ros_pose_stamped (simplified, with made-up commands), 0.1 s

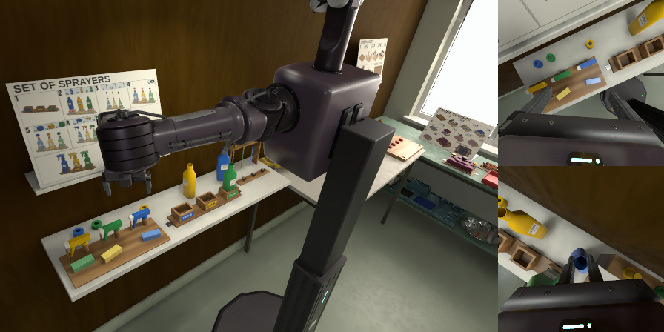R 540 -127 981, 33 24 -91, 59 -81 0, 22. L 423 397 1050, 23 -13 -97, -50 -87 0, 110. Base. Camera -351 731 1691, 55 -65 -53, -70 -70 13
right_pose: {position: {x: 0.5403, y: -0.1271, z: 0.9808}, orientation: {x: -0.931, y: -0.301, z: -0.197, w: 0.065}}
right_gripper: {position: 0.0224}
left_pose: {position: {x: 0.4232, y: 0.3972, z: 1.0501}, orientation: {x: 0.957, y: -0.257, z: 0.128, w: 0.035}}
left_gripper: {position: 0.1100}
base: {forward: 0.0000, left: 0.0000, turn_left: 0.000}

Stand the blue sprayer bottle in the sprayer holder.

right_pose: {position: {x: 0.5224, y: -0.1062, z: 1.0129}, orientation: {x: -0.917, y: -0.331, z: -0.211, w: 0.070}}
right_gripper: {position: 0.0000}
left_pose: {position: {x: 0.4230, y: 0.3971, z: 1.0503}, orientation: {x: 0.957, y: -0.257, z: 0.128, w: 0.035}}
base: {forward: -0.0001, left: 0.0000, turn_left: 0.000}
